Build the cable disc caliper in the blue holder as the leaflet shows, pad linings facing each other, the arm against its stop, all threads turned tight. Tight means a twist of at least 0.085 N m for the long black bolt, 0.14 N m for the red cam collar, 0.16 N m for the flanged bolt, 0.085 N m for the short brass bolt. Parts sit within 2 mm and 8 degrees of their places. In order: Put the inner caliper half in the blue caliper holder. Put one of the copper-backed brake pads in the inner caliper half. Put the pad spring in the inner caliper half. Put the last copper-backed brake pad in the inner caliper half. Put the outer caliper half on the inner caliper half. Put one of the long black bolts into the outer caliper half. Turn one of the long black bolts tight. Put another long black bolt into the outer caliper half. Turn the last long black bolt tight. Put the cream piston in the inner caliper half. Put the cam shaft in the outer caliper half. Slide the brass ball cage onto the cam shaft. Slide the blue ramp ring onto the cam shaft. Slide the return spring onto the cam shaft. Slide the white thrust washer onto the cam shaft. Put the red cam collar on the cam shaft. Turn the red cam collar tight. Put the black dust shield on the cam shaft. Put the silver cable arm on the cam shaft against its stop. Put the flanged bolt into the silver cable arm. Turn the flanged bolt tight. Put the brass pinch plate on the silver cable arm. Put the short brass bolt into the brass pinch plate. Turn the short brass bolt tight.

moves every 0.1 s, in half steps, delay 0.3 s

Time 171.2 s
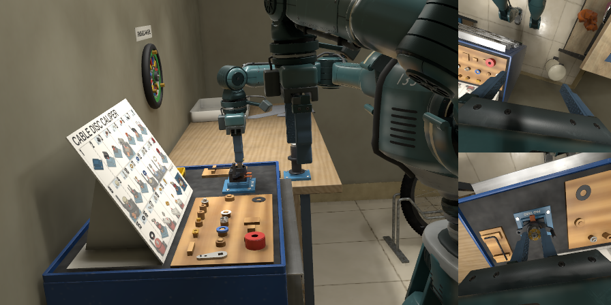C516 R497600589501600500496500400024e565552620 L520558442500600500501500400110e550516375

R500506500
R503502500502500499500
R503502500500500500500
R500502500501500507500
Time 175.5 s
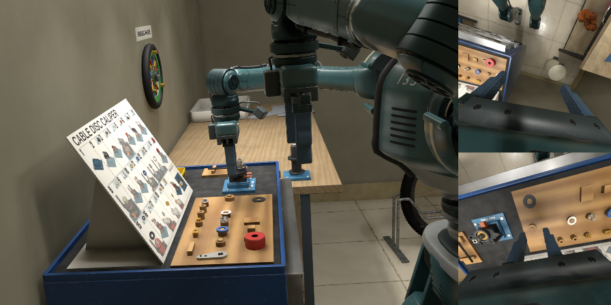C516 R492599553502600500496500400034e544552610 L520558442500600500501500400110e550516375

R484510378
R485512385498500501500
R489514408
R491516430498500501500
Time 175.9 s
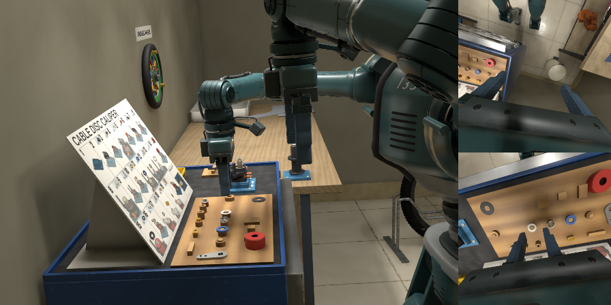C516 R489601526501600501496501400034e527553595 L520558442500600500501500400110e550517375

R494524461
R497534484
R500538497498500501500
R500534500
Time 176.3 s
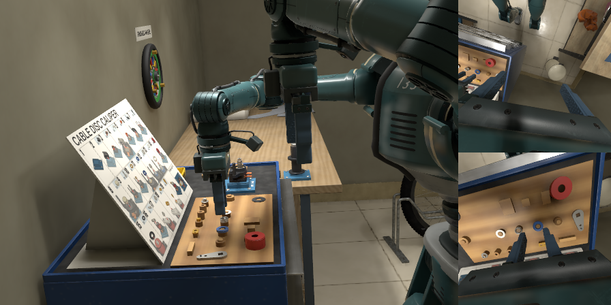C516 R487605508501600500496500400034e517555579 L520558442500600500501500400110e550517375

R500520500
hold
hold
hold
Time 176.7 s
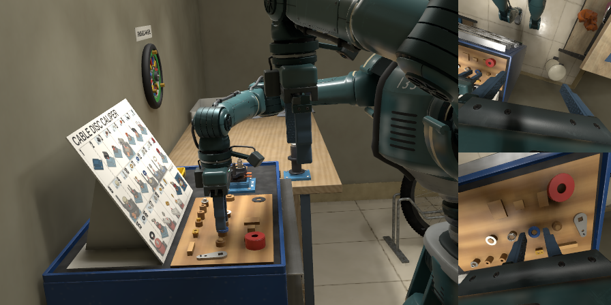C516 R487612507500600500496500400034e517559577 L520558442500600500501500400110e550517375

hold
R501502502
R501506502
R501510502
R498510501
hold
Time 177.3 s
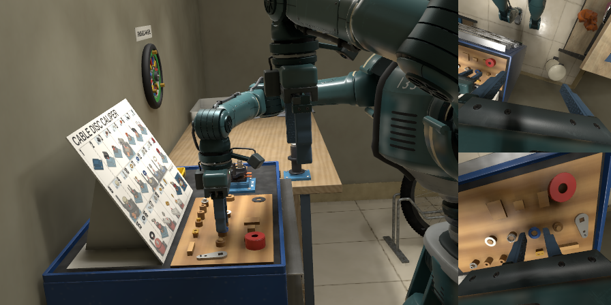C516 R487612507500600499496499400034e517559577 L520558442500600500501500400110e550517375

R500502500
R502500499500500500466
hold
hold
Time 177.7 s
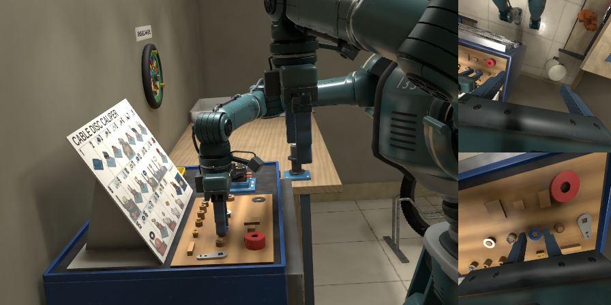C516 R487614507500600499496499400034e517560577 L520558442500600500501500400110e550517375

hold
hold
hold
hold
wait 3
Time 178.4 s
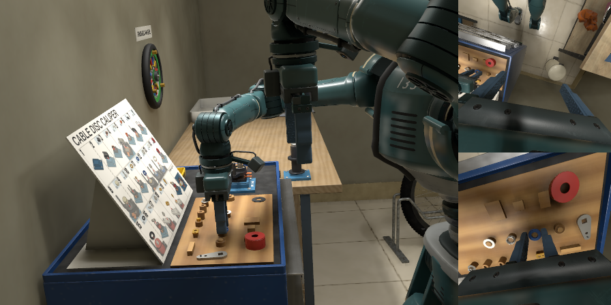C516 R487614507500600500496500400025e517560577 L520558442500600500501500400110e550517375

R500476500
R500452503
R501438517
R505440540
R511456579
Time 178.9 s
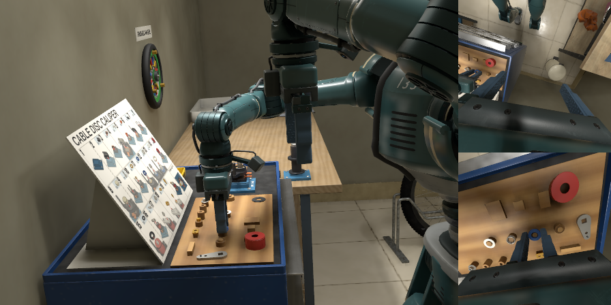C516 R487612507500600499496499400025e517559577 L520558442500600500501500400110e550517375

R515476612
R517486627e566490596
R518488628e574490589
R518488628e579490583
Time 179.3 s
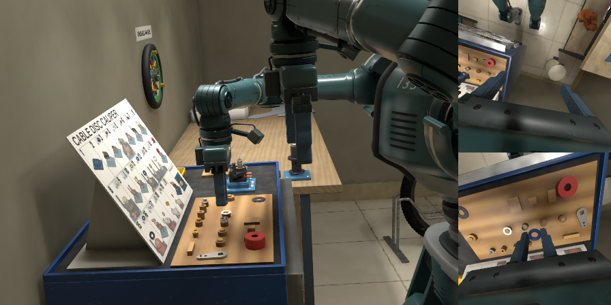C516 R488601516500600500496500400025e521554585 L520558442500600500501500400110e550517375

R517488627
R517486629
R518486631
R518488625
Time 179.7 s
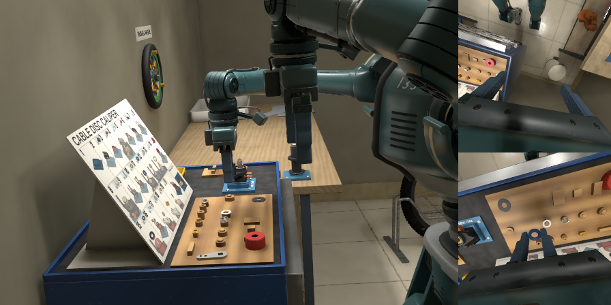C516 R491598544500600499496499400025e537553605 L520558442500600500501500400110e550517375

R516488619
R515492602
R511500579
R506514545
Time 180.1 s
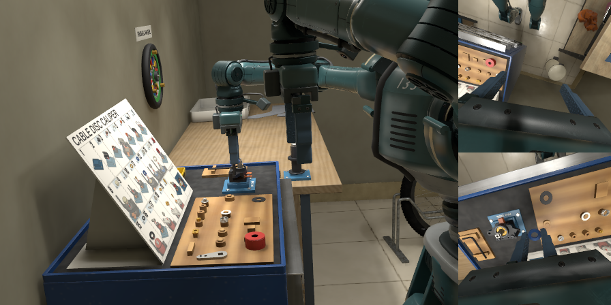C516 R495595571500600499496499400025e555552617 L520558442500600500501500400110e550517375

R501524517
R500520503
R500508500
hold
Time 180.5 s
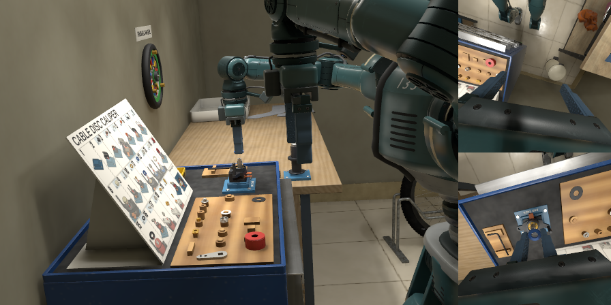C516 R497595588500600499496499400025e565552620 L520558442500600500501500400110e550517375

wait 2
R499502498
hold
R498506501
R498508501
